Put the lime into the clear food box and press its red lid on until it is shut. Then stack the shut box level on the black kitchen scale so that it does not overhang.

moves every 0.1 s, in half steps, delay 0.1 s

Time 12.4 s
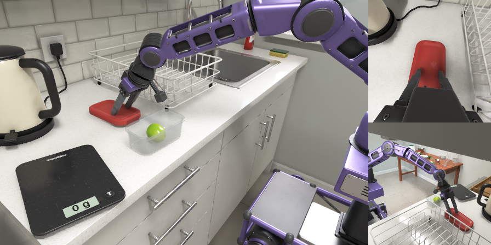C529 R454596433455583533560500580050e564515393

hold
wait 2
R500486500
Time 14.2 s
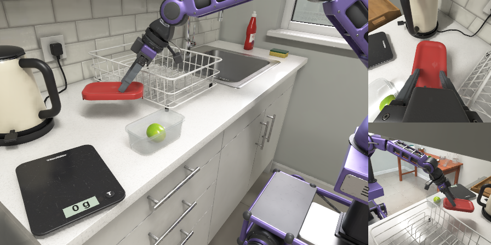C529 R457575430443582494490500600052e577499419

R505474493500464503500
R508474494498464501500
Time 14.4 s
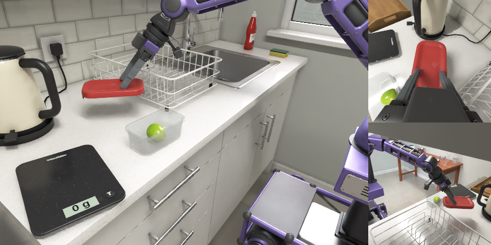C529 R457572429443581487477500597052e578500424

R508476494500464500500
R511478491498464501500
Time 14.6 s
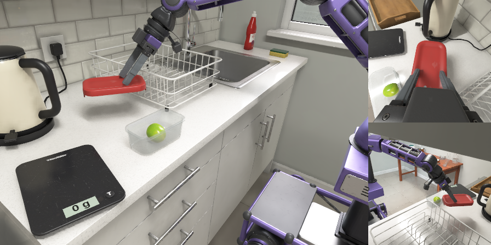C529 R458569428445581479464500593052e579501428

R512482490498464501500
R512500493498466501500
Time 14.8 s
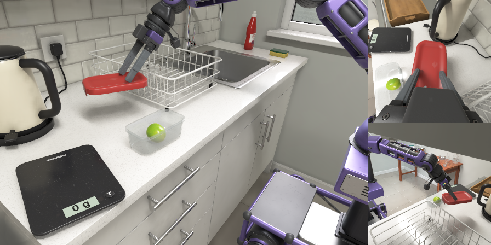C529 R460566427448581471452500588052e579503431

R509518492498466501500
R505528496498468501500
